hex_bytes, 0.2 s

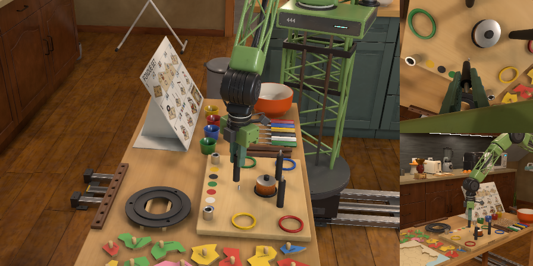R 109 779 1214, 0 100 0, 63 0 -78, 18. Base. Camera 885, 0 49 87, 100 0 0

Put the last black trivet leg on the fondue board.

81B85084F800800800FE7800800800
